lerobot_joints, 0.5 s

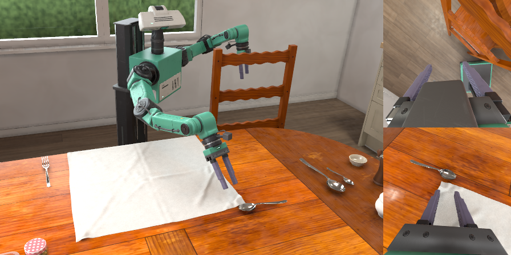R joints 61 52 -23 45 -135 65 2, 632 -525 806, 58 -26 -77, -43 -90 -1, 36. L joints 105 83 -75 124 100 -108 42, 404 329 916, 17 5 -98, 0 -100 -5, 80. Torso joints 569. Camera 937 -1568 1552, -36 82 -45, 91 42 4
{"right_j1.pos": 60.9, "right_j2.pos": 51.6, "right_j3.pos": -22.8, "right_j4.pos": 44.7, "right_j5.pos": -135.1, "right_j6.pos": 64.9, "right_j7.pos": 2.0, "right_grip.pos": 45, "left_j1.pos": 104.7, "left_j2.pos": 82.6, "left_j3.pos": -74.8, "left_j4.pos": 123.8, "left_j5.pos": 99.9, "left_j6.pos": -108.0, "left_j7.pos": 42.3, "left_grip.pos": 100, "t1.pos": 569.5}

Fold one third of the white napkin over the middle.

{"right_j1.pos": 74.0, "right_j2.pos": 41.6, "right_j3.pos": -23.6, "right_j4.pos": 21.1, "right_j5.pos": -141.7, "right_j6.pos": 55.7, "right_j7.pos": -6.8, "right_grip.pos": 45, "left_j1.pos": 104.7, "left_j2.pos": 82.6, "left_j3.pos": -74.8, "left_j4.pos": 123.8, "left_j5.pos": 100.1, "left_j6.pos": -108.0, "left_j7.pos": 42.3, "left_grip.pos": 100, "t1.pos": 569.5}
